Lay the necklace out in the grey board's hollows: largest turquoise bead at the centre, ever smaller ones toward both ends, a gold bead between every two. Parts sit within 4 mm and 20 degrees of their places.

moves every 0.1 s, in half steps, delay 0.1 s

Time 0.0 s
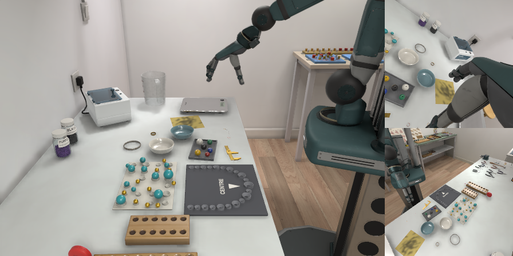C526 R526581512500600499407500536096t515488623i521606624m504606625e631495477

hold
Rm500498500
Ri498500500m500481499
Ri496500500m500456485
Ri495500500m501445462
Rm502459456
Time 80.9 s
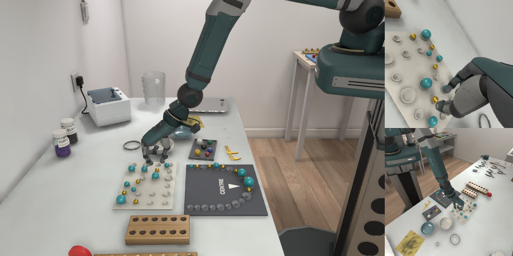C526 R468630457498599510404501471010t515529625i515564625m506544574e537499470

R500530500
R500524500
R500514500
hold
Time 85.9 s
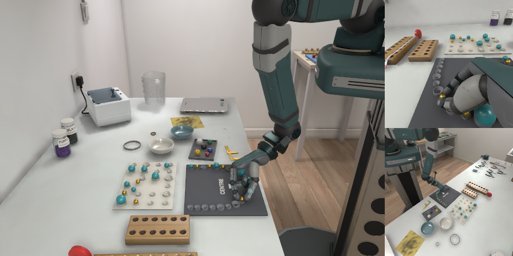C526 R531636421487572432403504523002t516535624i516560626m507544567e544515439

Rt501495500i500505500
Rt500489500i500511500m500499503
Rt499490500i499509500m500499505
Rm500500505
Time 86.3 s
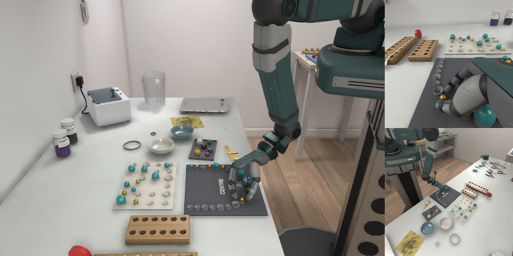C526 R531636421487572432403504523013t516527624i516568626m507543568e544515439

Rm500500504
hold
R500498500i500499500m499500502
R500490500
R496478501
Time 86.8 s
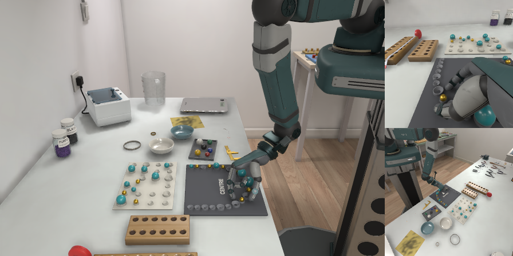C526 R531636421487572432403504523020t515523624i515571626m507543573e544515439

R474468500504502499500
R447464499507502500500
R420470498512502500500
R401478498516500499500
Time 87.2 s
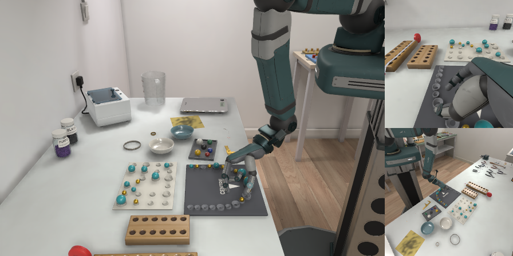C526 R525630421486574434403503524020t515523624i515571626m506543574e544506442

R391484497519498500500
R389486498519496500500
R387490500521494499500
R387492500522492497500
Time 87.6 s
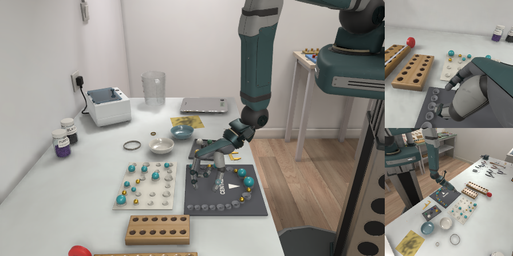C526 R502626420488582444403501523020t515523624i515571626m506543574e544497448

R387492500521490499500
R386494501521490499500
R388498501519490497500
R393498501517490496500
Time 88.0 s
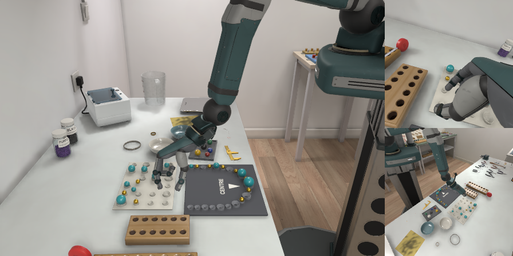C526 R478625419493590457401499516020t515523624i515571626m506543574e542498453

R403498501513492498500
R420500502509494499500
R445502503506498501500
R466502503
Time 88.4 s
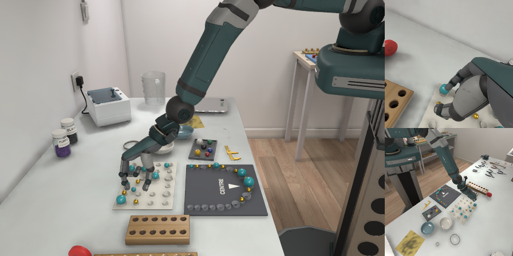C526 R457625419497594466400501509020t515523624i515571626m506543574e538507455

R485502503501500502500
hold
R501500502500500500500
hold
R500500500
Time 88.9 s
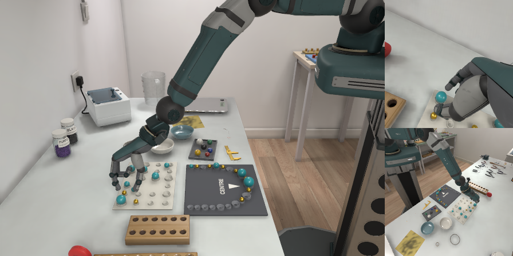C526 R453626419497594467400500509020t515523624i515571626m506543574e537510455

R493502500
R486506500
R478520500
R476532499500502500500
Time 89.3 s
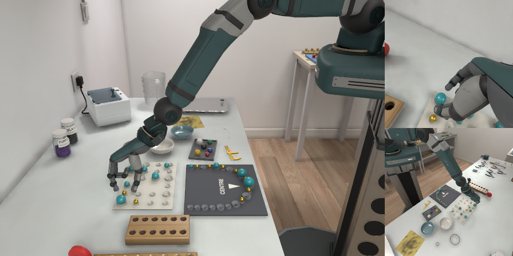C526 R450627419497595467400500509020t515523624i515571626m506543574e537512456

R484534501
R494530502
R499520503
R501510502
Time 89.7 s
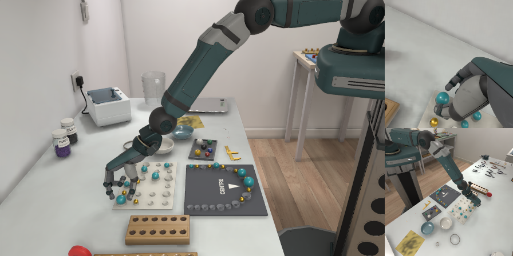C526 R448634419497595467400500510020t515523624i515571626m506543574e536521456

R500504500
hold
hold
Rt500505500i500493500
hold
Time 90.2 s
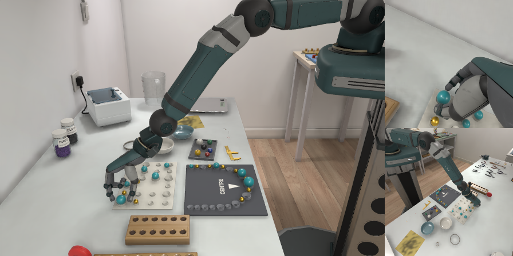C526 R448635419497594467400500510020t515523624i515571626m506543574e536523456

Rt500505500i500493499
Rt499504500i500495499
Rt500503499i501495498
Rt500507498i501491498m500500498
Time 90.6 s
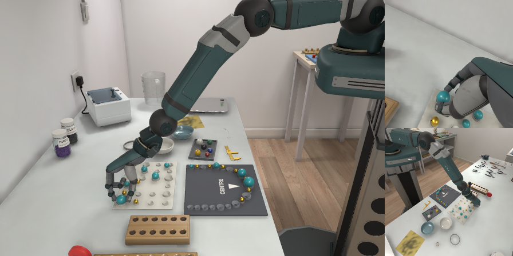C526 R447635419497594467400500510013t515526625i515565626m506543574e536523456

Rt501507498m500500497
R503490501
R507480500m500500497
R525472502500498500500i501493498m500500497
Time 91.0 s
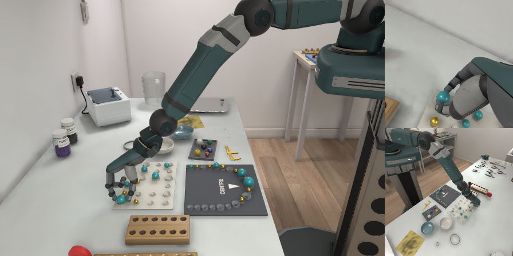C526 R448634419497594467400500510012t515527624i515564626m506543571e536522456

R550470503
R577474505500496500500m500500497
R596482504500496500500
R603488504500496500500m500500497
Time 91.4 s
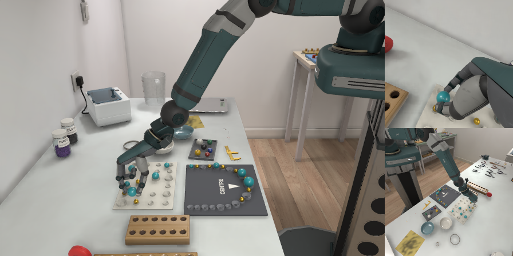C526 R458628420497594467400500508012t515526624i515564625m506543568e538509455

R606492505501494497500
R608496504501494497500
R606498502500494500500m500501498
R606500502500492500500
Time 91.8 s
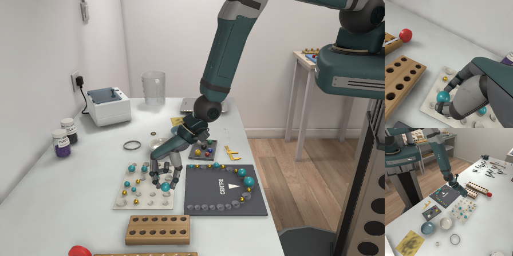C526 R481626422498594467400500504012t515526624i515564625m506543565e542496453

R608500504501492497500
R606500505501492497500
R605502503500492500500
R606506502500490500500
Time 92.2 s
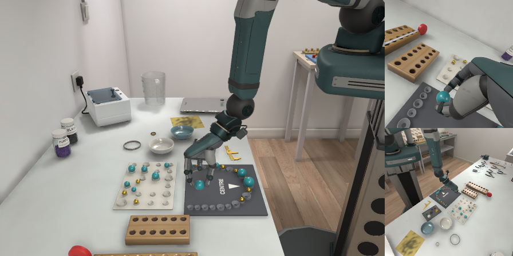C526 R504626423500595467400500499013t515526624i515564625m506544564e546490450

R605510503499490498500
R597514501499490498500
R582518501499490498500
R558524500
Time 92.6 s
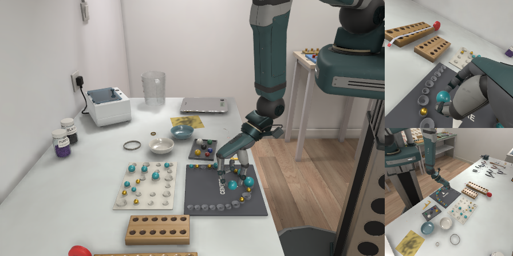C526 R526628425502594467400500492013t515526624i515564625m506544564e548491445

R532530498500496500500
R513524498
R503514498
R500506500
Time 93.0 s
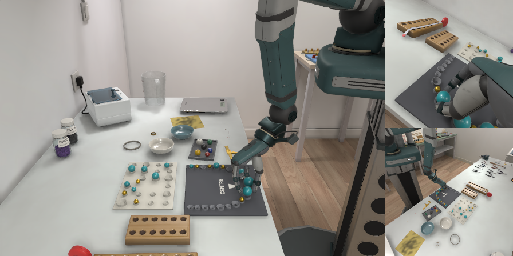C526 R535633425503594467401499488013t515526624i515564625m506544564e547498441

hold
hold
hold
Rt500504499i500497499
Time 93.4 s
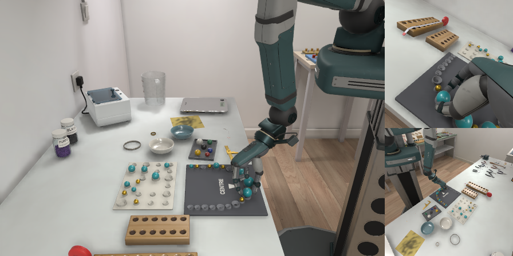C526 R535634425504594467401500488013t516527624i515564625m506544564e547499441

Rt499500500i500499500
Rt500498500i500502500
Rt500496500i500504500
Ri500503500
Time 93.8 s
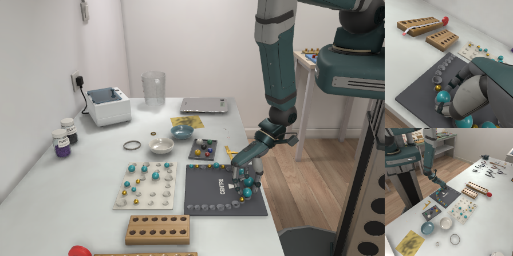C526 R535634425504594467401500488015t515525624i515566626m506544564e547499441

Rt500499500
Ri500502500m500499503
Rm500500506
R500494500m500500506
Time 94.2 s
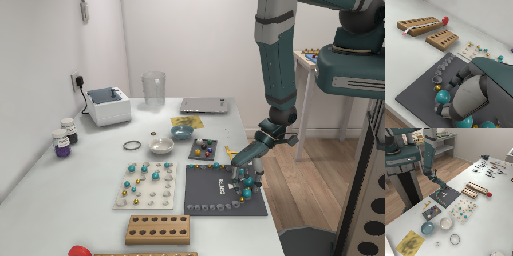C526 R535634425504594467401500488018t515523624i515569626m506544565e547499441

R500484500m500500505
R484474498502500499500m500500505
R462468496504500499500m500499503
R436468494507498503500m500500502
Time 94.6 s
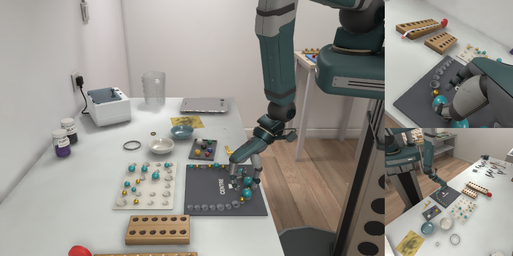C526 R532630424504595468401500488019t515523624i515570626m506543572e548495442

R415474494509496503500m500500502
R399482492512494504500
R392486492514492503500
R392488492515490505500
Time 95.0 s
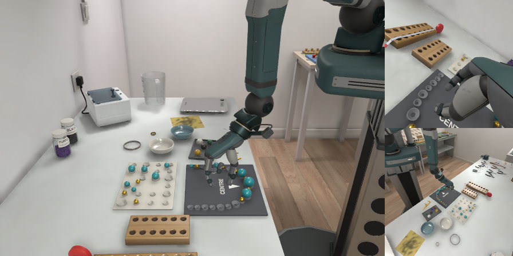C526 R513625423502597476401499485018t515523624i515570626m506543574e548488447

R393492494515488505500
R392496492517486503500
R392500492517486503500
R395504492515488505500
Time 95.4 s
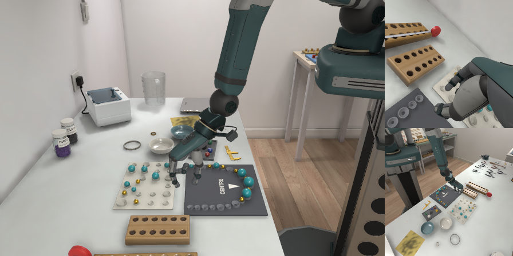C526 R489624421502599488403499475018t515523624i515570626m506543574e546490451

R395506492512488504500
R403510494511490502500
R418516496509492503500
R440518496507494503500
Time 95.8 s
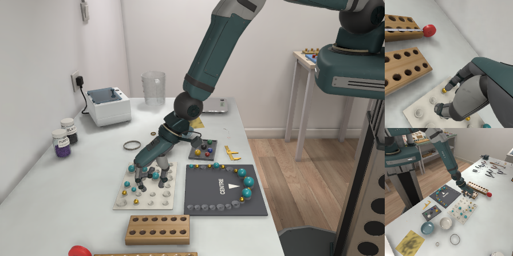C526 R466627419501600498406500466018t515524624i515570626m506543574e540503452

R463516498
R481510500
hold
hold
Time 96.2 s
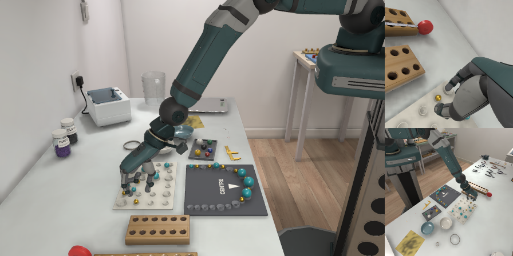C526 R460629419501600500406500465018t515524624i515570626m506543574e539509452

hold
R493506500t500502500i500496500
R486516500t500511498i501488497m500500498
R487528499t500504499i500495499m500501500
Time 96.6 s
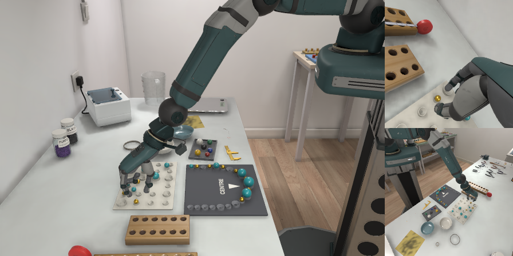C526 R459630419500600500406500465016t515525624i515568626m506543574e539510452

R493534500t501512497i502489497m500500498
R497528499t500500501i500500501m500500501
R500516500t501507499i501493499m500500498
Rt499494502i498507502m500500501
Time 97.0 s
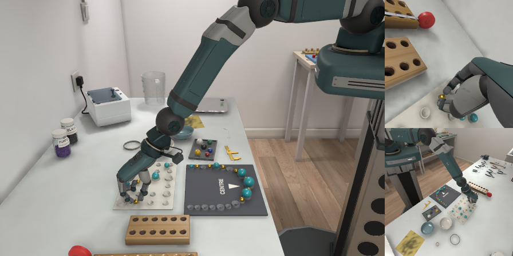C526 R458636418500600500406500465004t516533623i516560624m506543573e538517452

R500500500i499507501
Rt499493501i498508501m500500502
Rt500497500i500503500
Rt500506500i500496500
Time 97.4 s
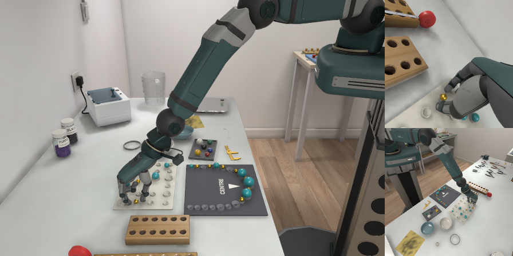C526 R458637418500600500406500465012t515528624i515566625m506543574e538517452

Rt500506500
hold
Rt500504500i500495500
Rt500504500
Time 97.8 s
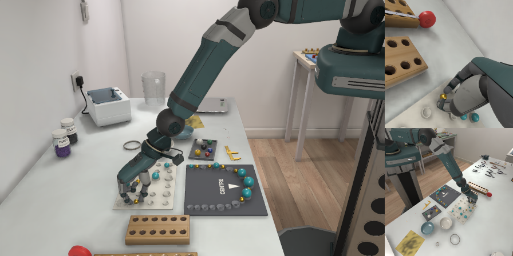C526 R458636418500600500406500465005t515533624i515562625m506543574e538517452

Rt500499500i501495500
Rt500502499i500498499
Rt501505498i501495498m500500497
Ri501497498
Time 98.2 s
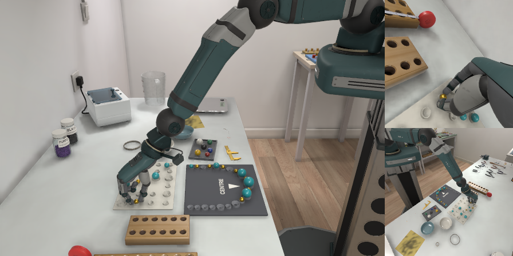C526 R458636418500600500406500465003t515533624i516559625m506543574e538517452

R501490502t501506499i501496499m500500497
R506478501500498500500t500505499m500500497
R527468497504492502500m500500497
R553466494507484503500m500500497
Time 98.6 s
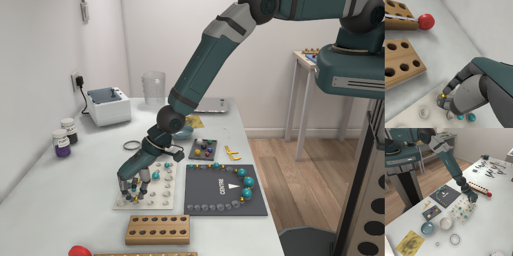C526 R459633419500600500407500464002t515535624i516559625m506544570e538515452

R576472491512476504500
R591482489515470505500
R592490487516468506500
R588494488516466506500
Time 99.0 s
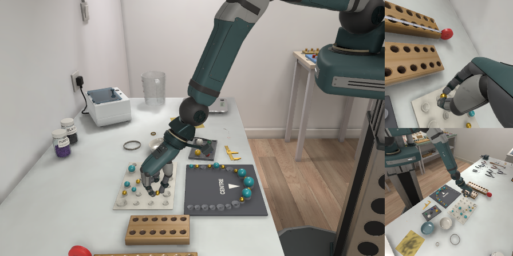C526 R476628417494599509415500447002t515535624i516559625m507544568e542501449

R583496489516466506500
R582498490516466506500
R582502490516466506500
R582502490516466506500
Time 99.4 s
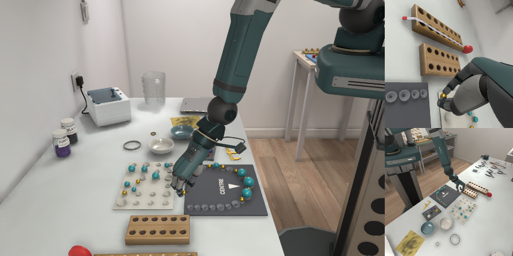C526 R493627415485597519431503427002t515535624i516559625m507544568e547493445

R584504490514466507500
R584506490513468508500
R584512490512468507500
R578520492510472505500
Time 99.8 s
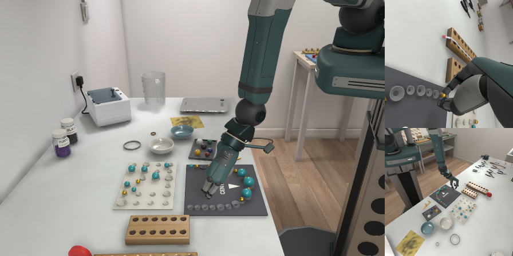C526 R511628414473593524451508413002t515535624i516559625m507544568e552490440

R556528494507480503500
R531532496504490502500
R513524498502496499500
R506514498
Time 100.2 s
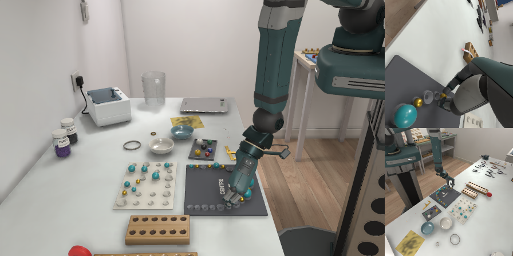C526 R521634413467591524463511408002t515535624i516559625m507544568e554493434

R501506497
hold
hold
hold
Rt501502499i500498499
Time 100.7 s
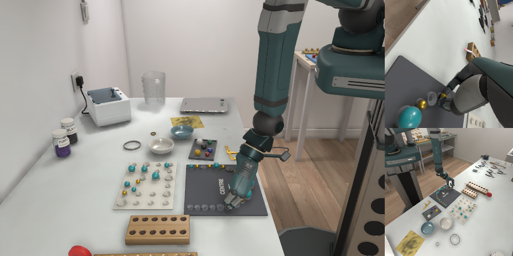C526 R521635413468592524463512408002t515535624i516559625m507544568e553495434

Rt501500500i500499500
Rt500498500i500502500
Rt500496500i500504500
Rt500494500i500506500m500500502
